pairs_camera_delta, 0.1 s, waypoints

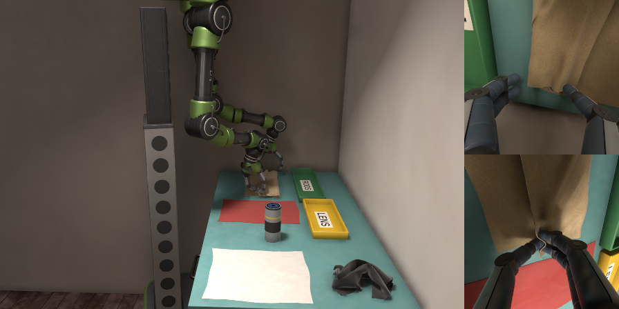R 123 163 1784, 35 90 25, 94 -32 -15, 0, tips 0 -4 146, 12 5 147, -12 5 147. L 202 70 2034, 18 95 27, -98 16 10, 68, tips 0 43 145, 12 -42 147, -12 -42 146. Base. Camera 1491, -1 -96 -28

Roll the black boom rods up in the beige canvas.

R: position x=+5 y=+2 z=+1 rotation rx=-0.1 ry=-0.1 rz=+0.2 thumb thumb_x=+0 thumb_y=+24 thumb_z=-15 index index_x=+0 index_y=-21 index_z=-11 middle middle_x=+0 middle_y=-19 middle_z=-10 | L: position x=+0 y=+1 z=+0 rotation rx=+0.5 ry=+0.1 rz=-0.1 grip=+1 thumb thumb_x=+0 thumb_y=+0 thumb_z=+0 index index_x=+0 index_y=+0 index_z=+0 middle middle_x=+0 middle_y=-1 middle_z=+0 | base forward=+0 left=+0 turn_left=+0.0
